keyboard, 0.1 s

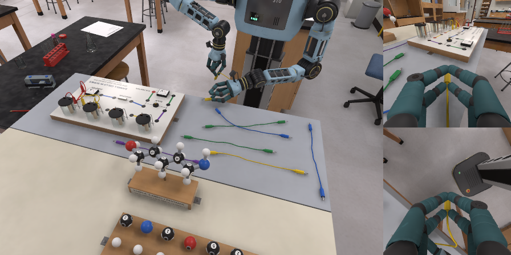R 131 656 1075, -3 100 6, 84 0 55, 0, tips 19 -4 131, 19 7 131, -19 9 131, -19 -8 131. L 110 677 900, -93 31 -19, -20 0 98, 0, tips 19 7 129, 19 -4 129, -19 -8 130, -19 8 129. Base. Camera 1585, 1 70 71, 100 -2 0

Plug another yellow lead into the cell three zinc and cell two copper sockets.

R> a8 r1 s6 e1 L> d9 r26 w3 e1
